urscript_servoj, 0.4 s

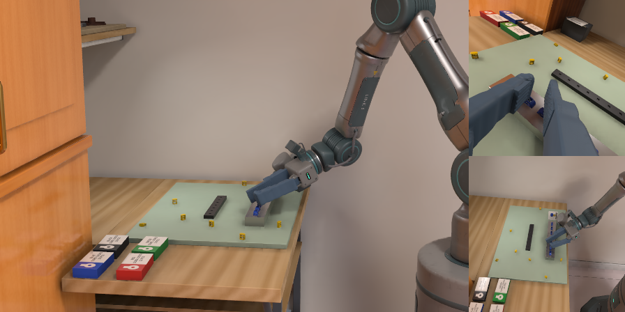R joints 26 31 126 98 60 24, 574 -29 64, 65 64 -41, 70 -71 1, 20. Torso joints 47. Base. Camera -192 1583 536, 44 -87 -21, -89 -45 -1
servoj([0.4553, 0.5468, 2.2055, 1.7172, 1.0505, 0.4132])
rq_move(199)
set_torso([0.047])
set_base([0.000, 0.000, 0.0000])

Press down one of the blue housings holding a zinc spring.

servoj([0.4692, 0.6100, 2.2202, 1.8060, 1.1661, 0.3240])
set_base([0.000, 0.000, -0.0001])
